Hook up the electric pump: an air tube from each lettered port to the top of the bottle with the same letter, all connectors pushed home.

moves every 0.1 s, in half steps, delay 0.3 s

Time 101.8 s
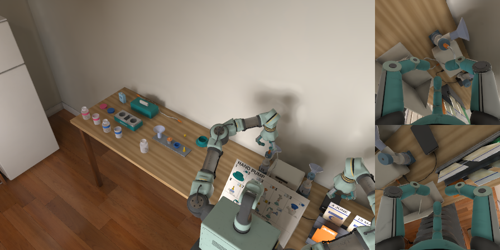C541 R687793457507599511486512402033t500475633i521512632m478512632e681735379 L623797541514598511565482574034t500525633i522488633m479488633e547754518

hold
B498503501
B493512503
B486526505
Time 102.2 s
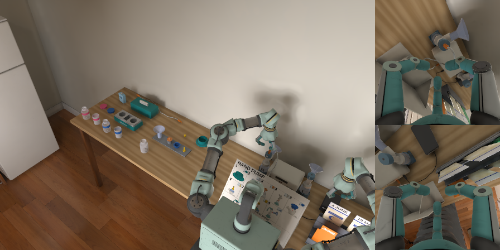C541 R687793457507599511486512402033t500475633i521512632m478512632e681735380 L623797541514598511565482574034t500525633i522488633m479488633e547754518

L487496500 B479539508
B473549511
B469555513
B468557513
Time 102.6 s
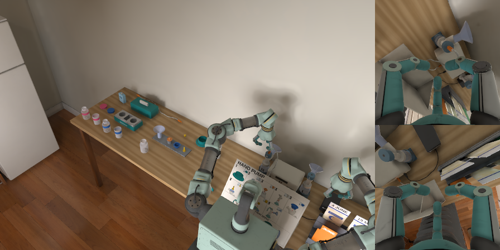C541 R682794459506599511487512402033t500475633i521512632m478512632e676735381 L616797542513598511564483575034t500525633i522488633m479488633e540754519

B469554512
B473547511
B479538509
B487525506
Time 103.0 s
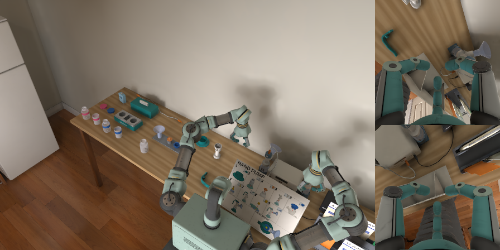C541 R651792467507599511491512401033t500475633i521512632m478512632e652735388 L583796549515598512561482577034t500525633i522488633m479488633e513754521

B494512503
B499507503
B503513506
B504524511
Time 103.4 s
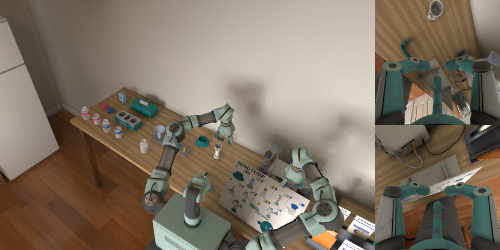C541 R634792472507599511493512401033t500475633i521512632m478512632e635735394 L564797551514598512559482578034t500525633i522488633m479488633e493754522

B506535516
B506545521
B508554525
B508561528
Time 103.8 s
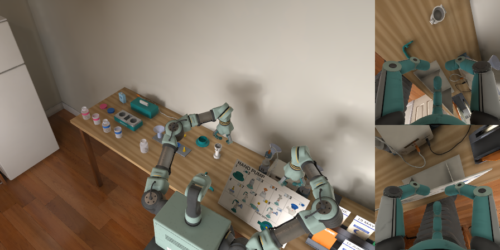C541 R632794477505599512495512401033t500475633i521512632m478512632e631735399 L561797555512598513558482579034t500525633i522488633m478488633e487754525

B509566530
B509569531
B510571532
B510571533
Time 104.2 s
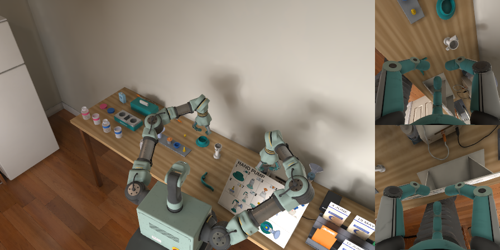C541 R607793501506599512502512401033t500475633i521512632m478512632e615735420 L530797574513598513552482583034t500525633i522488633m478488633e462754537

B510570533
B509567532
B509563529
R501498494500500500500 B508557526
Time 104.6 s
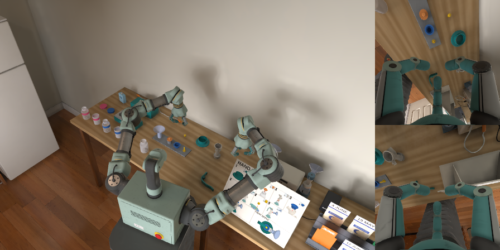C541 R577793528504599512511512401033t500475633i521512632m478512632e592735447 L493797593511598514545482588034t500525633i522488633m478488633e430754551

B507549523
B505540519
B504530514
B503520509
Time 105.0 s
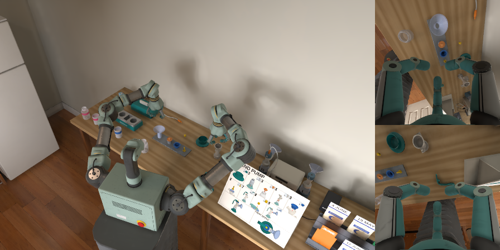C541 R547793549504599512519512402033t500475633i521512632m478512632e569735471 L459797608511598515537482591034t500525633i522488633m478488633e398754560

B502510504
B503506503
B508509504
B515518508
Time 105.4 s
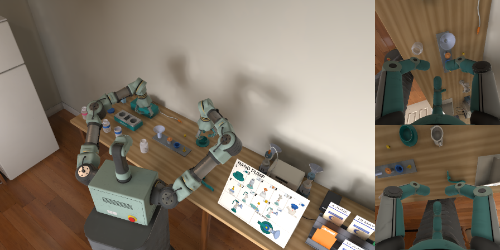C541 R533793557504599513522511403033t500475633i521512632m478512632e556735482 L443797613510598515534482592034t500525633i522488633m478488633e382754564

B521528512
B527537516
B532543520
B536549522
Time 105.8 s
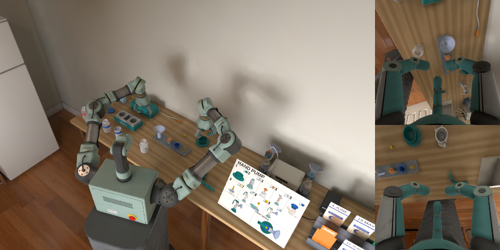C541 R531793562502599513523512404033t500475633i521512632m478512632e552735487 L440796617509598516533482593034t500525633i522488633m478488633e378754567

B539554524
B541557525
R500496496 B543559527
B544560528
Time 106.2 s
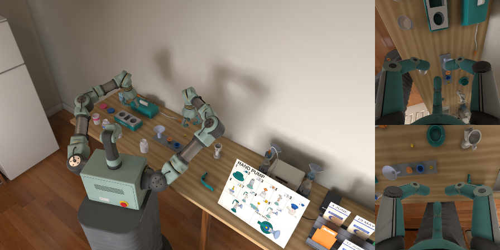C541 R509793587502599513529511405033t500475633i521512632m478512632e537735510 L415797636509598516527482595034t500525633i522488633m478488633e359754580

B544561528
B543559527
B540556525
B537551523
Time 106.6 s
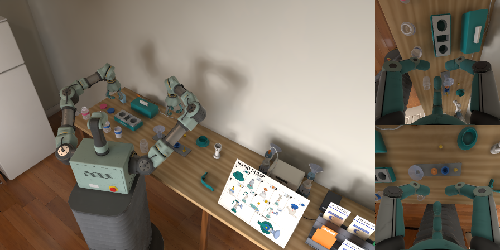C541 R482793614501599513536512407033t500475633i521512632m478512632e516735539 L384797656507598517521482596034t500525633i522488633m478488633e333754597

B533545520
B529539518
B524532515
B518524511
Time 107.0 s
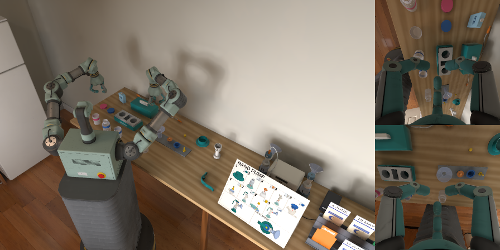C541 R453793639501599513542511410033t500475633i521512632m478512632e493735567 L353797674506598517514482597034t500525633i522488633m478488633e305754611

B512515507
hold
hold
hold
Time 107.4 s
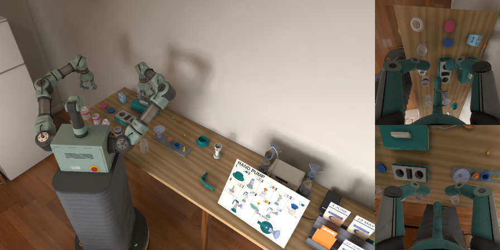C541 R437793651500599513546511412033t500475633i521512632m478512632e478735582 L335797683506598517510482598034t500525633i522488633m478488633e289754619

hold
hold
hold
hold
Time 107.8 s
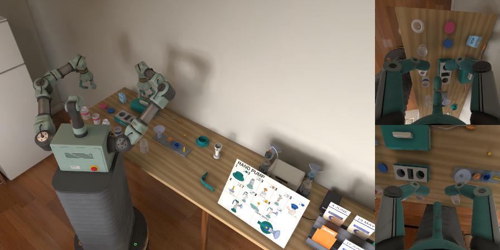C541 R437793651500599513546512412033t500475633i521512632m478512632e476735584 L336796682505598518510482598034t500525633i522488633m478488633e287754620

hold
hold
hold
R516516503499484497500 L496506494497474496500
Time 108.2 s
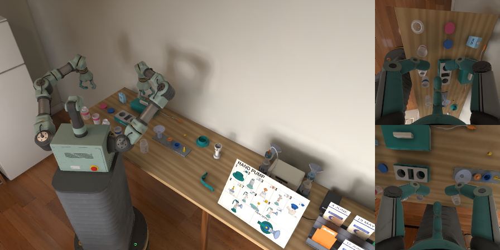C541 R436793652500599513546511412033t500475633i521512632m478512632e476735585 L335797683505598517510482598034t500525633i522488633m478488633e287754620

R531536513498464495500 L492518494495446491500
R553562524498440490500e521546521 L488532492491412487500
R566576530497424488500e529562523 L487540489490390484500
R575584532497416488500 L486544489489376481500
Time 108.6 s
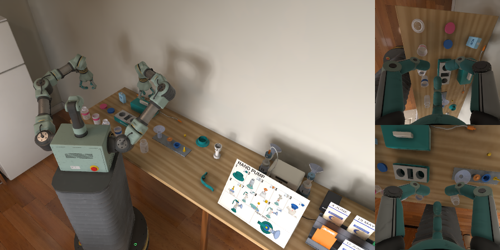C541 R438794652500599513549511414033t500475633i521512632m478512632e476735585 L335797683505598517504483598034t500525633i522488633m478488633e287754620

R578588531495412487500e525570526 L484542488489368481500
R578586531495410487500e521568526 L484542488490366484500
R578586531495410487500 L482542487490366484500
R577586533495410487500 L483542489489366486500
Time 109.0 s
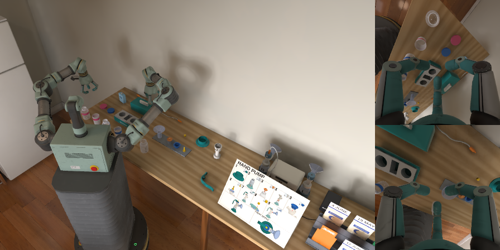C541 R449807657501599511581506442033t500475633i521512632m478512632e481744587 L333804682504599515444490582034t500525633i522488633m478488633e284759621

R579588534495410488500 L482542491490366484500
R576588535495410488500e500566531 L484540492489366486500
R576588535495412488500e498570532 L484540492488366488500
R576588535494414490500 L484538492490368488500
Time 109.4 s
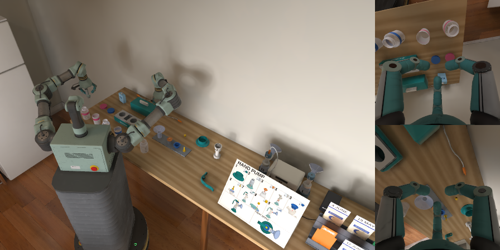C541 R462822663503600509599498490033t500475633i521512632m478512632e484754591 L330811680503599512402501519034t500525633i522488633m478488633e281766622

R575590534494416490500 L484538492489372490500
R565584532495428493500 L486532493493392492500
R549574526496444494500 L489524495494414495500
R535558519498464495500 L491514496497444496500
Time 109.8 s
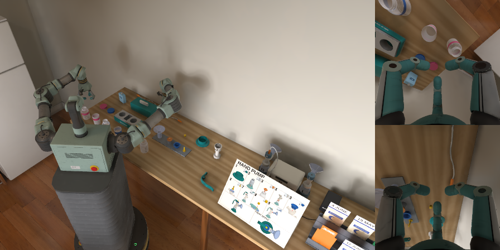C541 R476838669505600507592493539033t500475633i521512632m478512632e485765595 L328818679503600508417506445034t500525633i522488633m478488633e280774623

R523544513499480497500 L495506496496468498500
R510526507501490498500 L497500496498486499500
R504512502 L497498496
hold
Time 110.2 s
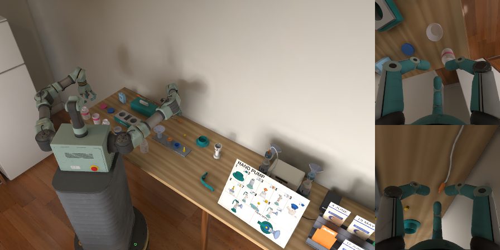C541 R485850674506600506575492566033t500475633i521512632m478512632e482774601 L326823679502600506452506413034t500525633i522488633m478488633e279779624

hold
hold
hold
hold
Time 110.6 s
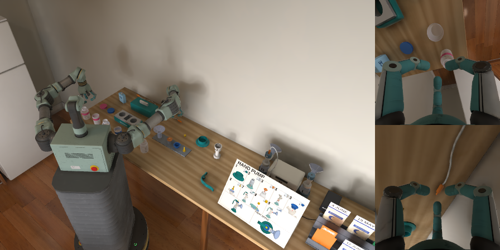C541 R486853675506600506573491568033t500475633i521512632m478512632e481777602 L326823679502600505455505411034t500525633i522488633m478488633e279780624

hold
R497494496
hold
hold
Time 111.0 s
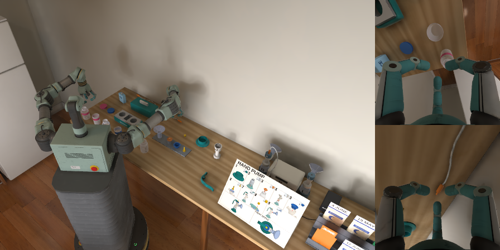C541 R486853675506600506573491568033t500475633i521512632m478512632e481777602 L326823679502600505455505411034t500525633i522488633m478488633e279780624

hold
R503508504
R508522511
R515536519
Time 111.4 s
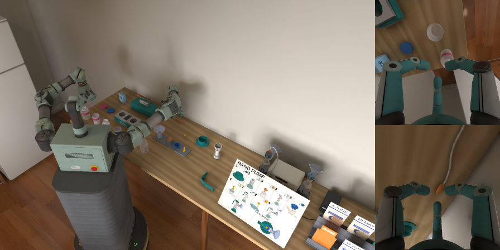C541 R486853675506600506573491568033t500475633i521512632m478512632e481777602 L326823679502600505455505411034t500525633i522488633m478488633e279780624

R517544519
R517550519500502500500
R514552513
R506548505
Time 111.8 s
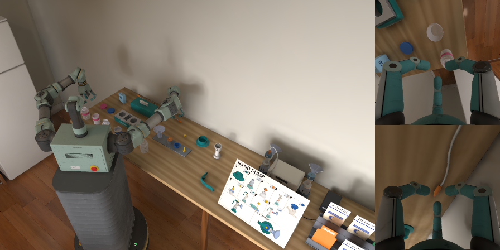C541 R488857677506600506573491568033t500475633i521512632m478512632e479780604 L326823679502600505455505411034t500525633i522488633m478488633e279780624

R502536501
R497526496
R497516496
R495508496
